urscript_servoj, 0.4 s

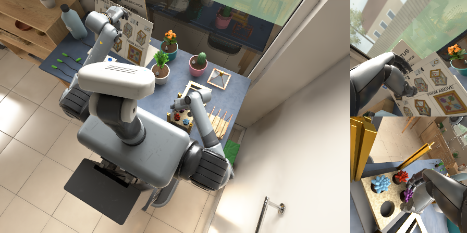R joints 9 23 -43 112 51 -82 -74, 380 -6 905, 19 3 -98, -52 85 -8, 45, tips 17 14 123, 26 75 124, 6 78 124, -13 41 61. L joints -2 40 13 123 23 -68 18, 553 445 1172, 32 15 -94, -93 -12 -34, 50, tips 17 -13 124, 27 -80 125, 6 -80 125, -13 -40 67. Torso joints 817. Base. Camera -15 -147 1924, 31 14 -94, 47 -88 3
servoj([0.1550, 0.4008, -0.7438, 1.9614, 0.8898, -1.4326, -1.2851]) # right
rq_move(134) # right
set_thumb([0.017, 0.014, 0.123]) # right
set_index([0.026, 0.075, 0.124]) # right
set_middle([0.006, 0.078, 0.124]) # right
set_ring([-0.013, 0.041, 0.061]) # right
servoj([-0.0331, 0.6906, 0.2204, 2.1502, 0.4046, -1.1940, 0.3117]) # left
rq_move(121) # left
set_thumb([0.017, -0.013, 0.124]) # left
set_index([0.027, -0.080, 0.125]) # left
set_middle([0.006, -0.080, 0.125]) # left
set_ring([-0.013, -0.040, 0.067]) # left
set_torso([0.817])
set_base([0.000, 0.000, 0.0000])

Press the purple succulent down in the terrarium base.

servoj([0.1603, 0.4024, -0.7419, 1.9832, 0.8906, -1.4506, -1.2655]) # right
rq_move(109) # right
set_thumb([0.017, 0.013, 0.123]) # right
set_index([0.027, 0.090, 0.124]) # right
set_middle([0.006, 0.080, 0.124]) # right
set_ring([-0.013, 0.040, 0.066]) # right
servoj([-0.0636, 0.7000, 0.2451, 2.1557, 0.4656, -1.1674, 0.2601]) # left
set_index([0.027, -0.081, 0.125]) # left
set_ring([-0.013, -0.040, 0.066]) # left
set_base([0.000, 0.000, 0.0003])
